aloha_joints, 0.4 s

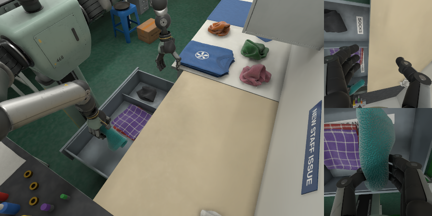R joints 106 31 -126 137 -60 -11 -80, 340 -150 827, 2 1 -100, -3 -100 -1, 23, tips 0 -20 145, 23 20 146, 0 20 147, -23 19 146. L joints 122 70 -121 125 -65 3 -34, 483 295 952, 26 -20 -95, 97 5 25, 80, tips 0 49 145, 23 -48 147, 0 -48 147, -23 -48 147. Torso joints 697. Base. Camera 832 -357 1592, -32 49 -81, 87 49 -4
[2.132, 1.225, -2.113, 2.189, -1.140, 0.048, -0.592, 0.63, 0.000, 0.049, 0.145, 0.023, -0.048, 0.147, 0.000, -0.048, 0.147, -0.023, -0.048, 0.147, 1.848, 0.541, -2.206, 2.384, -1.054, -0.198, -1.393, 0.18, 0.000, -0.020, 0.145, 0.023, 0.020, 0.146, 0.000, 0.020, 0.147, -0.023, 0.019, 0.146, 0.697, 0.000, 0.000, 0.000]

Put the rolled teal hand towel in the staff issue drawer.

[2.131, 1.225, -2.113, 2.189, -1.141, 0.049, -0.592, 0.64, 0.000, 0.050, 0.145, 0.023, -0.048, 0.147, 0.000, -0.048, 0.147, -0.023, -0.048, 0.147, 1.681, 0.550, -2.207, 2.294, -1.055, -0.317, -1.500, 0.17, 0.000, -0.020, 0.145, 0.023, 0.020, 0.146, 0.000, 0.019, 0.147, -0.023, 0.020, 0.147, 0.697, 0.000, 0.000, 0.000]
